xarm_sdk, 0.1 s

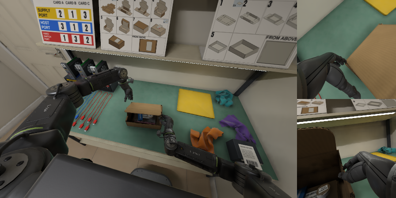R 471 9 107, 59 63 -51, 81 -50 32, 6, tips 19 29 105, 18 53 108, 4 42 105, -10 40 102, -23 40 92. L 535 259 151, -66 -11 -74, -75 10 65, 81, tips 13 10 103, 18 -88 105, 3 -89 105, -11 -91 103, -23 -85 87. Base. Head 13 50. Camera 129 18 695, 63 15 -77, 23 -97 0
right.set_servo_cartesian([470.8, 9.4, 107.3, 148.3, -53.1, 84.6])
right.set_gripper_position(65)
right.move_thumb(18.9, 29.0, 105.2)
right.move_index(18.4, 53.2, 108.0)
right.move_middle(3.9, 42.2, 105.3)
right.move_ring(-10.1, 40.3, 101.9)
right.move_little(-23.2, 40.2, 91.8)
left.set_servo_cartesian([535.1, 259.5, 150.7, 138.6, -8.2, -90.1])
left.set_gripper_position(850)
left.move_thumb(12.6, 10.2, 103.3)
left.move_index(18.0, -87.8, 104.7)
left.move_middle(3.4, -89.2, 105.5)
left.move_ring(-10.7, -90.6, 102.6)
left.move_little(-23.0, -85.1, 87.2)
base.move(0.0, 0.0, 0.0)
head.move(13.2, 49.9)

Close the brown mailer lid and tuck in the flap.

right.set_servo_cartesian([470.9, 9.9, 106.6, 148.3, -53.0, 85.1])
right.set_gripper_position(0)
right.move_thumb(15.3, 37.4, 102.8)
right.move_index(17.2, 40.3, 104.5)
right.move_middle(3.9, 42.2, 105.5)
right.move_ring(-10.1, 40.2, 102.0)
left.set_servo_cartesian([556.3, 206.3, 137.8, 138.0, -6.8, -91.0])
left.move_thumb(12.6, 10.3, 103.5)
left.move_index(18.0, -88.4, 104.4)
left.move_middle(3.5, -89.3, 105.5)
left.move_little(-23.5, -88.2, 85.2)
base.move(-0.1, 0.0, 0.0)
